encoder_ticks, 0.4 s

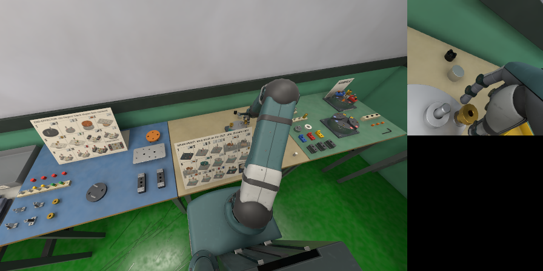R joints 28 45 98 0 1, 615 -283 99, 0 1 -100, 87 -49 0, 6, tips -2 31 125, 31 61 125, 7 45 69. Torso joints 694. Base. Camera 13 158 818, 59 -12 -80, -20 -98 0
2372,2565,3162,2046,2057,6,-2,31,125,31,61,125,7,45,69,694,0,0,2048

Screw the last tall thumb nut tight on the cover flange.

2372,2565,3162,2046,2056,0,10,41,125,24,51,123,7,45,69,694,0,0,2048
